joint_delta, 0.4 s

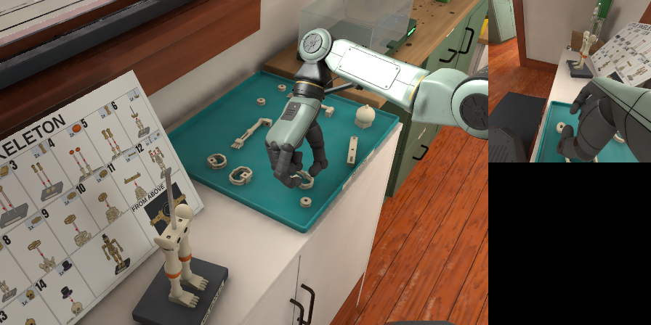R joints 18 5 84 40 -105 -75, 423 22 55, -34 14 -93, 35 94 1, 14, tips 22 32 128, 23 78 129, 8 52 88, -14 48 78. Torso joints 748. Camera 165 718 694, 38 -68 -63, -87 -49 0

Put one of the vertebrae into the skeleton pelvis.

R502525430472497427504t500498501i499504502m500500502r500500502
